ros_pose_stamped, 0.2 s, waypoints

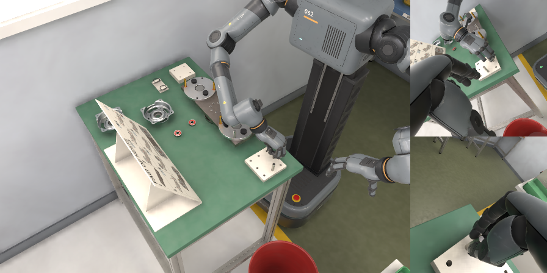R 414 85 47, -1 7 -100, -30 95 7, 4, tips 17 36 124, 24 57 125, 6 56 125, -13 40 66. L 449 380 242, 0 0 -100, 0 100 0, 96, tips 17 13 122, 29 -106 123, 6 -107 125, -18 -107 121. Base. Camera 1109 502 1124, -41 -47 -78, -74 68 -3
right_pose: {position: {x: 0.4139, y: 0.0849, z: 0.0475}, orientation: {x: 0.152, y: -0.988, z: -0.034, w: 0.001}}
right_gripper: {position: 0.0039}
right_thumb: {thumb_x: 0.0169, thumb_y: 0.0363, thumb_z: 0.1238}
right_index: {index_x: 0.0244, index_y: 0.0575, index_z: 0.1246}
right_middle: {middle_x: 0.0056, middle_y: 0.0559, middle_z: 0.1246}
right_ring: {ring_x: -0.0131, ring_y: 0.0402, ring_z: 0.0665}
left_pose: {position: {x: 0.4489, y: 0.3803, z: 0.2419}, orientation: {x: 0.002, y: -1.000, z: 0.000, w: 0.000}}
left_gripper: {position: 0.0960}
left_thumb: {thumb_x: 0.0169, thumb_y: 0.0127, thumb_z: 0.1219}
left_index: {index_x: 0.0291, index_y: -0.1060, index_z: 0.1235}
left_middle: {middle_x: 0.0056, middle_y: -0.1069, middle_z: 0.1246}
left_ring: {ring_x: -0.0180, ring_y: -0.1070, ring_z: 0.1210}
base: {forward: 0.0000, left: 0.0000, turn_left: 0.000}

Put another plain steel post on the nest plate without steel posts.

right_pose: {position: {x: 0.4138, y: 0.0846, z: 0.0573}, orientation: {x: 0.152, y: -0.988, z: -0.034, w: 0.001}}
right_gripper: {position: 0.0000}
right_thumb: {thumb_x: 0.0169, thumb_y: 0.0373, thumb_z: 0.1236}
right_index: {index_x: 0.0244, index_y: 0.0565, index_z: 0.1241}
right_middle: {middle_x: 0.0056, middle_y: 0.0522, middle_z: 0.1245}
right_ring: {ring_x: -0.0133, ring_y: 0.0401, ring_z: 0.0658}
